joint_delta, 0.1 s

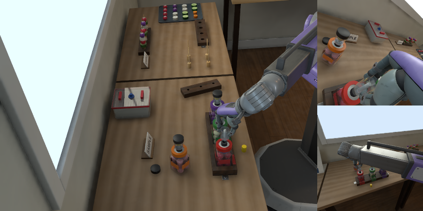R joints -32 97 189 -37 -102 95, 670 257 187, 1 0 -100, 36 -93 0, 24, tips 15 27 122, 24 66 123, 6 66 123, -8 28 65, -17 31 57. Torso joints 684. Base. Camera 1130 1054 1071, -21 -74 -64, -93 34 -9

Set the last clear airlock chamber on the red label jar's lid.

R500497495496511509485t502517495i498489498m500492497r500500499l501500501 B500500500
